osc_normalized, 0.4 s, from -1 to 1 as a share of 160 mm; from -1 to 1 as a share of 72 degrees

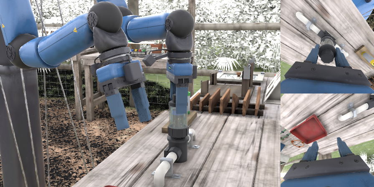R 561 -318 185, 34 -7 -94, 21 98 0, 63. L 564 -67 156, -1 0 -100, -59 81 0, 51. Base. Camera 913 -959 402, -45 87 -21, 89 46 -1

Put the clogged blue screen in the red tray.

[0.000, 0.000, 0.000, 0.000, 0.000, 0.000, -0.34, 0.000, 0.000, 0.015, 0.000, 0.000, 0.660, 0.21, 0.000, 0.000, 0.000]
